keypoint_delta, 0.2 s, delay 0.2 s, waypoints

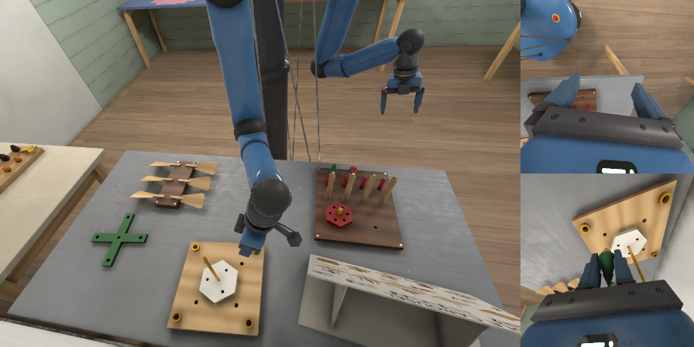R -82 592 266, -32 95 -1, -20 -8 -98, 27. L 459 548 744, 15 98 -13, 94 -18 -30, 94. Base. Camera 721, -6 76 65, 100 8 0

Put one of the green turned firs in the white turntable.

R438538431497496496504502549 L500500500 B500500500
